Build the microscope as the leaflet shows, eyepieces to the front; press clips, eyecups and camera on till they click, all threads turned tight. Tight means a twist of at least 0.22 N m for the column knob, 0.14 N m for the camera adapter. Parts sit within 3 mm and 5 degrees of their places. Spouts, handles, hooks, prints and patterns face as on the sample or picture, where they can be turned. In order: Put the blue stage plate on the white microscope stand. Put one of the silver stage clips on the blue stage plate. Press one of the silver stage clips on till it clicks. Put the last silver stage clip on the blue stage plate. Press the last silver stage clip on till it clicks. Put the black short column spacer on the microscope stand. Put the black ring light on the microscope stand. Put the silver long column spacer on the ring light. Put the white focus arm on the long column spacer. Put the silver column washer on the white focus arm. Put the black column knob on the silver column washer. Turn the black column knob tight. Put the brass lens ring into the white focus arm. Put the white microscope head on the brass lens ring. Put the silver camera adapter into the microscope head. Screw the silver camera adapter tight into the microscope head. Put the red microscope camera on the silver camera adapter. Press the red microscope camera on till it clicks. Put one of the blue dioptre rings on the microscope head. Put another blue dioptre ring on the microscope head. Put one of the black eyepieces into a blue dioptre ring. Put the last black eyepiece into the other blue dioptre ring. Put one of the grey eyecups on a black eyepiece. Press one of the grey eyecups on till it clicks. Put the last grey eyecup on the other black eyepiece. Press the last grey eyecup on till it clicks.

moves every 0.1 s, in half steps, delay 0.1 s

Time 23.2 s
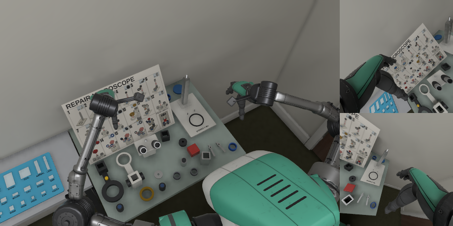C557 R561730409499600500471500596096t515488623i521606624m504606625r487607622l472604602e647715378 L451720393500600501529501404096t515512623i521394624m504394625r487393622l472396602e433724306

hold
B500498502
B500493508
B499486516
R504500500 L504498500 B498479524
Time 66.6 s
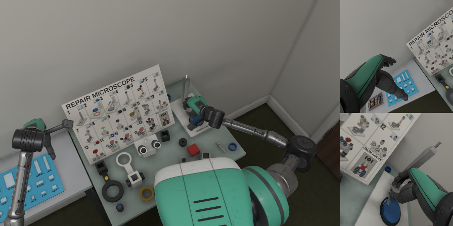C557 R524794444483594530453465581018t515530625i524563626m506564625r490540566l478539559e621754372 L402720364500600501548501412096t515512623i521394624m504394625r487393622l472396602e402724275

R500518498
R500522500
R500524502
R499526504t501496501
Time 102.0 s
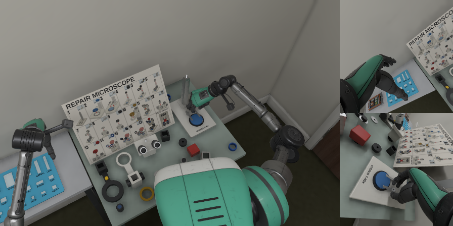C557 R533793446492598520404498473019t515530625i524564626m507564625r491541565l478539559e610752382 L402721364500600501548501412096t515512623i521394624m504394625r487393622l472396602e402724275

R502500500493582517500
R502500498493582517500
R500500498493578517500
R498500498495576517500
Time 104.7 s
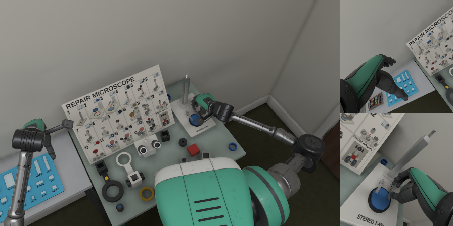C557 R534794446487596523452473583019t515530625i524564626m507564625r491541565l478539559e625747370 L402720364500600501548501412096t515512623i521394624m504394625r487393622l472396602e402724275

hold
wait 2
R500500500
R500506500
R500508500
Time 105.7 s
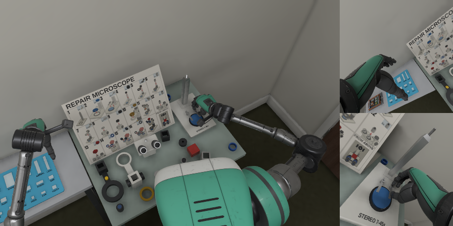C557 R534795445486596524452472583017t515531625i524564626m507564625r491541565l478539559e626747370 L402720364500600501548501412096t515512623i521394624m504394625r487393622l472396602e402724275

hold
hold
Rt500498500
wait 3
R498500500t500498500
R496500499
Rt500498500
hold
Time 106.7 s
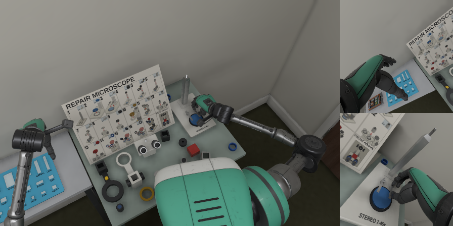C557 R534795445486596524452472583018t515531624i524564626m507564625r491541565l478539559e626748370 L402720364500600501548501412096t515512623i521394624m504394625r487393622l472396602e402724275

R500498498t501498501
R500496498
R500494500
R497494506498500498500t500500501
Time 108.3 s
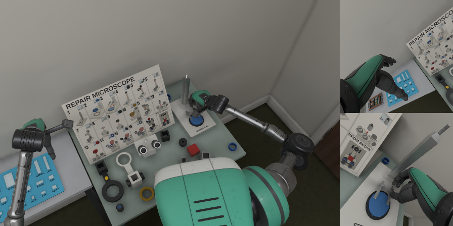C557 R532795449493599513451485586018t515530625i524564626m507564625r491541565l478539559e618753375 L402720364500600501548501412096t515512623i521394624m504394625r487393622l472396602e402724275

R502518498
R500524500500500500500t499499500
R500526502
R502530502
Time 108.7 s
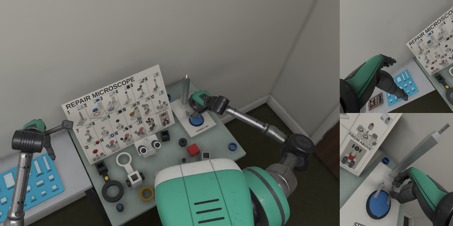C557 R532796449492599514451484585017t515531624i524564626m507564625r491541565l478539559e618753375 L402720364500600501548501412096t515512623i521394624m504394625r487393622l472396602e402724275

R502530502t500498500
R502532502
Rt500497501
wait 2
R499508504t500496502
R499510504
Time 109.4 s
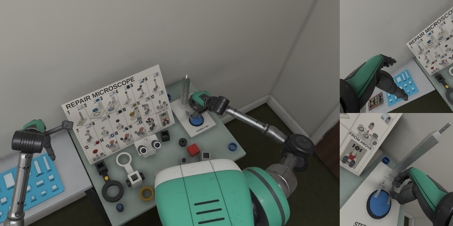C557 R532796449492599513450485586016t515532623i524564626m507564625r491541565l478539559e618754375 L402720363500600501548501412096t515512623i521394624m504394625r487393622l472396602e402724275

R499502504t500495502
R502492498
R500486500
R500482500t500499500
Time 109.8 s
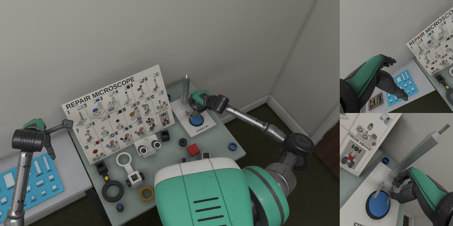C557 R532795449493599513451485586020t515528625i524564626m507564625r491541565l478539559e618753375 L402720364500600501548501412096t515512623i521394624m504394625r487393622l472396602e402724275

R500488500t500502499
hold
hold
hold
R500496500
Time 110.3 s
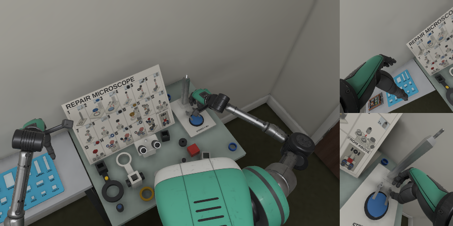C557 R532793449493599513451485586019t515530624i524564626m507564625r491541565l478539559e619753375 L402720364500600501548501412096t515512623i521394624m504394625r487393622l472396602e402724275

R499490496
R495486481497502504500
R490486464492504509500t500498500i500502500m500503500
R481488442487506516500t500497500i500503500m500504500
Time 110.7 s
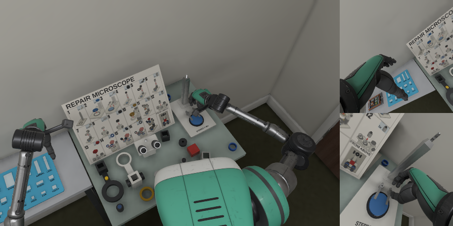C557 R531791448492599513451485586019t515530624i524564626m507564625r491541565l478539559e619752375 L402720364500600501548501412096t515512623i521394624m504394625r487393622l472396602e402724275

R470490424485510520500t500498500m500502500
R455492416480512523500t500494500i500506500m500505500
R443490418477512527500t500498500i500502500m500501500
R429488427477512527500t500493500i500506500m500507500
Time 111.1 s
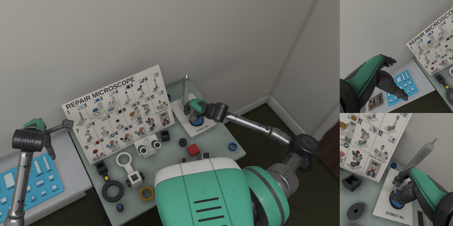C557 R523788430476597501460489591028t515525624i524569626m507568625r491541565l478539559e622751372 L402720364500600501548501412096t515512623i521394624m504394625r487393622l472396602e402724275

R419486436477512527500t500498500i500501500m500502500
R415486450480512525500t500494500i500506500m500506500e451550516
R421490463482510521500
R441506474488506514500
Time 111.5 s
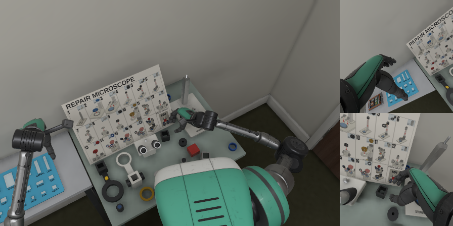C557 R507786419459591491469496595035t515522624i524572626m507572625r491541565l478539559e615759374 L402720364500600501548501412096t515512623i521394624m504394625r487393622l472396602e402724275

R462520484492504509500
R483522491
R494514497
R500506500500500502500
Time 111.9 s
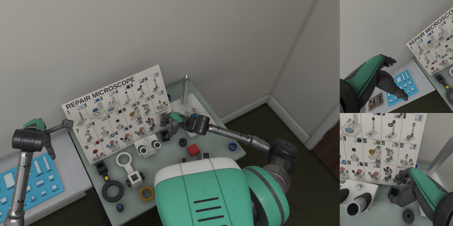C557 R498789414452587486473500596042t515519624i524575626m507575625r491541565l478539559e608766375 L402720364500600501548501412096t515512623i521394624m504394625r487393622l472396602e402724275

hold
hold
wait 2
R502506500
R500512500
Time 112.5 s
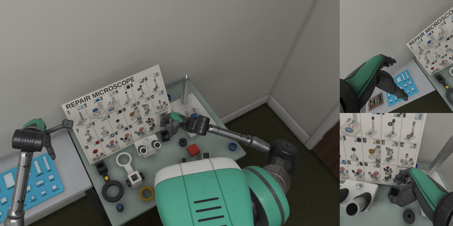C557 R498789414451586486473500596042t515519624i524575626m507575625r491541565l478539559e609766375 L402720364500600501548501412096t515512623i521394624m504394625r487393622l472396602e402724275

R500522500
R500530500
R502534500
R500532498
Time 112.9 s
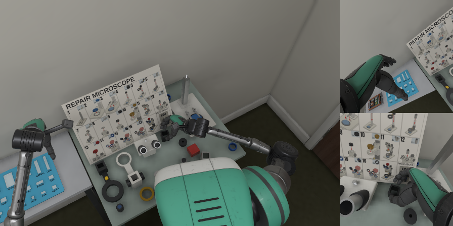C557 R498795415452586486473500596042t515519624i524575626m507575625r491541565l478539559e609768374 L402720364500600501548501412096t515512623i521394624m504394625r487393622l472396602e402724275

R500524498
R500514500
hold
hold
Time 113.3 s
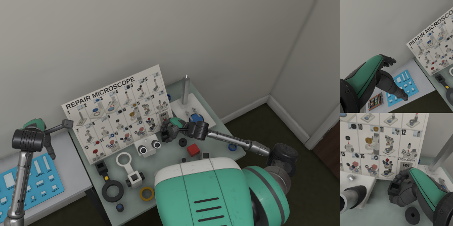C557 R498799414451586486473500596042t515519624i524575626m507575625r491541565l478539559e609769372 L402720364500600501548501412096t515512623i521394624m504394625r487393622l472396602e402724275

Rt500504500i500495500m500497500
Rt500506500i500493500m500495500
Rt500506500
Rt500505500i500493500m500495500
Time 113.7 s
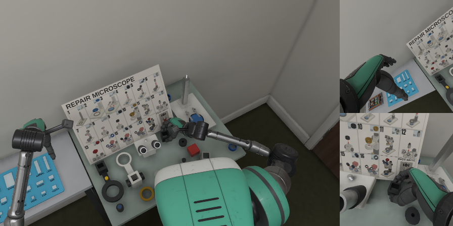C557 R498799414452586486473500596034t515522625i524571626m507572625r491541565l478539559e609769372 L402720364500600501548501412096t515512623i521394624m504394625r487393622l472396602e402724275

Rt500501500i499497499m500499500
Rt501505499i499496499m500498499
Rt501510497i499495498m499497498r500500498l501500498
Rt501514497i499493498m499496498r499500497
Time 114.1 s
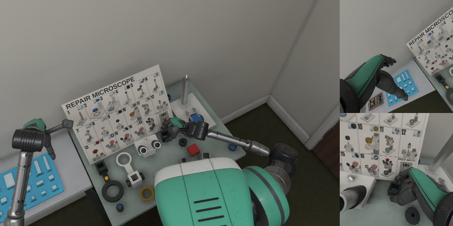C557 R498799414452586486473500596033t515522625i524569626m507570625r491541565l478539559e609769372 L402720364500600501548501412096t515512623i521394624m504394625r487393622l472396602e402724275

Rt501513497l501501497
Rm500496499r500500497
Rr500500497l501500498
Rl500500498
Rr500500497l500500498
hold
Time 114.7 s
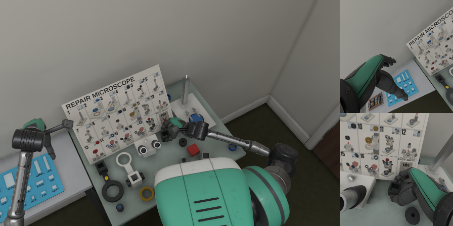C557 R498799414452586486473500596032t514523624i524569625m506570625r490541560l479540554e609769372 L402720364500600501548501412096t515512623i521394624m504394625r487393622l472396602e402724275

R500496500r500501497l500501498
R500490500
R500480500
R502470502r500501498l500501498
R506454511500498500500
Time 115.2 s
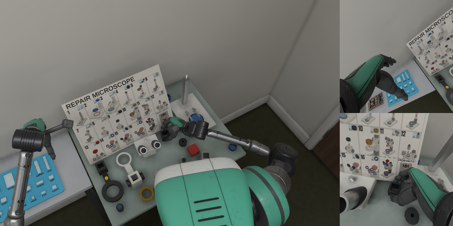C557 R498797415452586486473500596032t514523624i524569625m506570625r490541557l478541552e609769373 L402720364500600501548501412096t515512623i521394624m504394625r487393622l472396602e402724275

R511440522500496500500
R517428533500494500500
R521422544500492500500e506460523
R522416548500490500500
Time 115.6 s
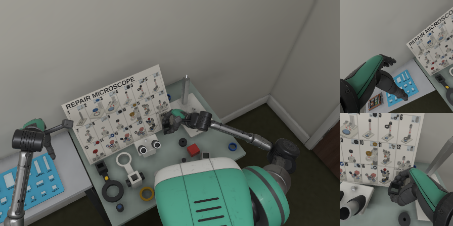C557 R500785419452586485471500596032t514523624i524569625m506570625r490542556l478542551e610764376 L402720364500600501548501412096t515512623i521394624m504394625r487393622l472396602e402724275

R524412551500490500500
R524410551500492500500
R524410551500492500500
R524412551500492500500
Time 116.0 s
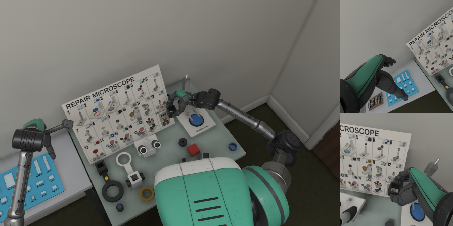C557 R505767429453586482464500593032t514523624i524569625m506570625r490542556l478542551e609757381 L402720364500600501548501412096t515512623i521394624m504394625r487393622l472396602e402724275

R524412553500490500500
R526414553500490500500
R525416555500492500500
R528422561500492500500
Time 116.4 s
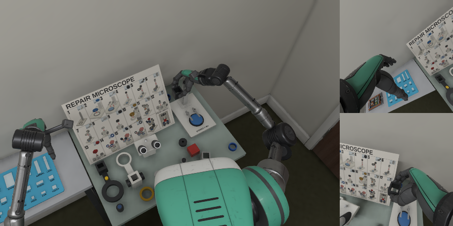C557 R510748440455586478457500590032t514523624i524569625m506570625r490542556l478542551e603751386 L402720364500600501548501412096t515512623i521394624m504394625r487393622l472396602e402724275

R532434566502490500500
R533458568502492500500
R532484566500494500500
R521512544500496500500
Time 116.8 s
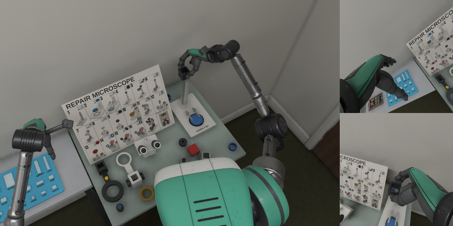C557 R517735454456586475451500587032t514523624i524569625m506570625r490542556l478542551e594743392 L402720364500600501548501412096t515512623i521394624m504394625r487393622l472396602e402724275

R509528520
R503526507
R502514500
hold
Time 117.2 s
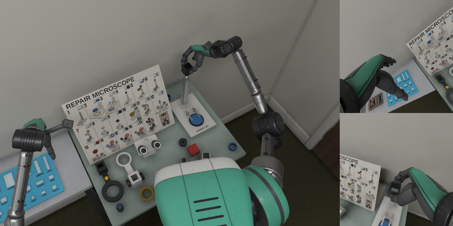C557 R520738460457586474449500586032t514523624i524569625m506570625r490542556l478542551e592743393 L402721364500600501548501412096t515512623i521394624m504394625r487393622l472396602e402724275

hold
hold
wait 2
R500504500
R500510500
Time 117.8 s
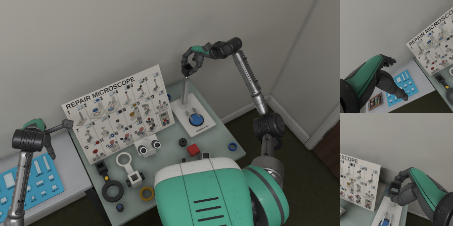C557 R520740460456586474450500586032t514523624i524569625m506570625r490542556l478542551e593744392 L402720364500600501548501412096t515512623i521394624m504394625r487393622l472396602e402724275

R500518500498502500500
R500526498498504500500
R500532498
R500536500500502500500
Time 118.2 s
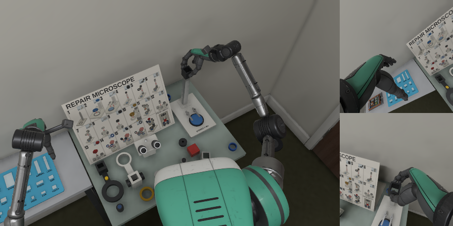C557 R520744460456586474451501587032t514523624i524569625m506570625r490542556l478542551e594746392 L402720364500600501548501412096t515512623i521394624m504394625r487393622l472396602e402724275

R500540500e514512490
R500544500e516514490
R500552498
R500562500
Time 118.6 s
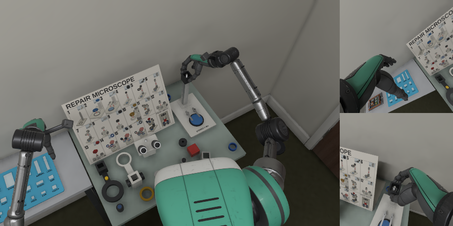C557 R520753460456586475452501588032t514523624i524569625m506570625r490542556l478542551e597749390 L402721364500600501548501412096t515512623i521394624m504394625r487393622l472396602e402723275

R500566500
R500570500
R500572500
R500572500
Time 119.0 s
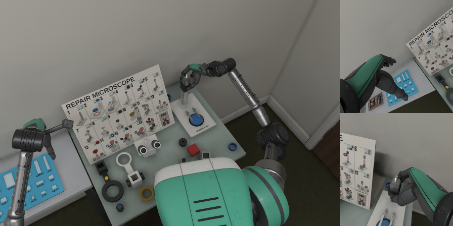C557 R519768460456586475452501588032t514523624i524569625m506570625r490542556l478542551e599754387 L402720364500600501548501412096t515512623i521394624m504394625r487393622l472396602e402724275

R500574500
R500572500
R500568500
R500562498
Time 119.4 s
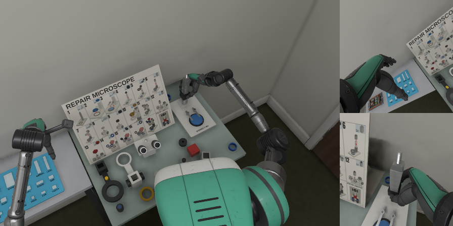C557 R520784460456586475452501588032t514523624i524569625m506570625r490542556l478542551e600760384 L402720364500600501548501412096t515512623i521394624m504394625r487393622l472396602e402724275

R500550500
R502536500
R500522500
R500512500
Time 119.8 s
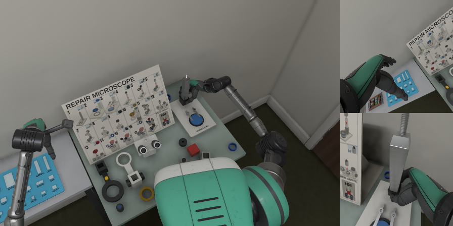C557 R520794460456586475452501588032t514523624i524569625m506570625r490542556l478542551e600764382 L402720364500600501548501412096t515512623i521394624m504394625r487393622l472396602e402724275

hold
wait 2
Rt500506499i500496500m500498500
Rt499500500i500499500m500499500
Rt500499500i500501500m500501500
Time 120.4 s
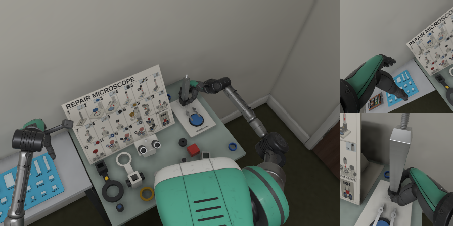C557 R520794460456586475452501588032t514523624i524570626m506570625r490542556l478542551e600764382 L402720364500600501548501412096t515512623i521394624m504394625r487393622l472396602e402724275

Rt500499500i500502500m500502500
Rt500498500i500503500m500503500
Rt500497500i500503500m500503500
Rt501495500i500506500m500504500r500500503l500499503
Rm500504500r500499503
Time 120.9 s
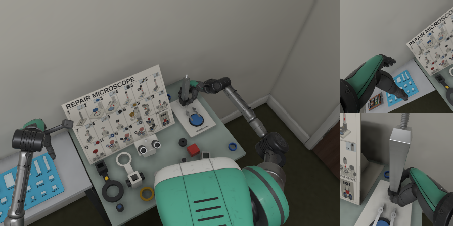C557 R520795460456586475452501588038t514520624i524573626m506573625r490542556l478542551e600764382 L402720364500600501548501412096t515512623i521394624m504394625r487393622l472396602e402724275

Rt501498500r500498507l501498506
Rl500499504
Rl500500503
Rr500500502l500500502
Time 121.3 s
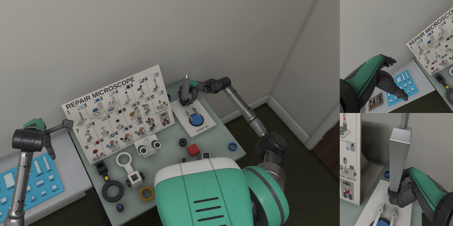C557 R520795460456586475452501588046t515516624i524577626m506577625r490540562l478540556e600764382 L402720364500600501548501412096t515512623i521394624m504394625r487393622l472396602e402724275

Rr500500502
Rr500500502
Rr500500502l501500501
R502498500
R504494501l500500501
R508484503
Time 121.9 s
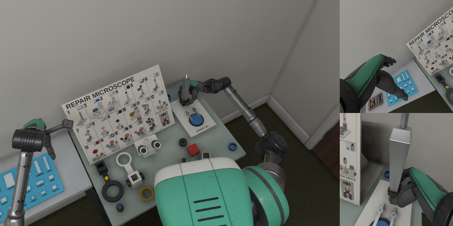C557 R520794460456586475452501588046t515516624i524577626m506577625r490540566l479540559e600764382 L402720364500600501548501412096t515512623i521394624m504394625r487393622l472396602e402724275

R513472508
R520456511
R526440512e511472510
R528424513e510464512
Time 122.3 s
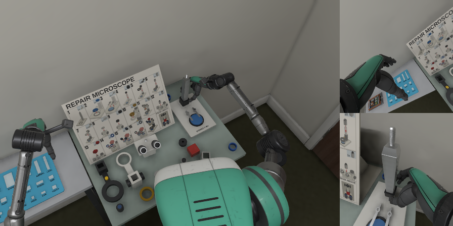C557 R523787462456586475452501588046t515516624i524577626m506577625r490540566l478540559e600762383 L402720364500600501548501412096t515512623i521394624m504394625r487393622l472396602e402724275

R529410511
R531402511
R531398511500498502500
R530396513
